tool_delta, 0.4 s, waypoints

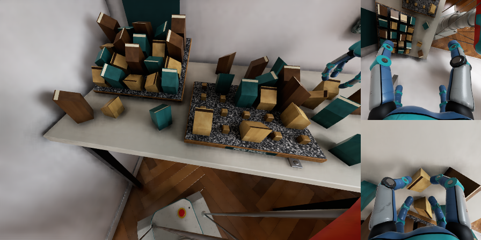R 524 217 358, 0 100 1, -36 1 -93, 52, tips 0 -33 123, 33 0 123, 0 33 123, -33 0 123. L -157 -232 260, 0 100 0, 76 0 -65, 126, tips 0 73 123, 73 0 123, 0 -73 123, -73 0 123. Base. Head -23 50. Camera 283, 0 77 64, 100 0 0

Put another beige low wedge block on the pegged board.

R498501540500500499499t500500500i499500500m500500500r500500500 L500500500500500500500 B500500500 E501500
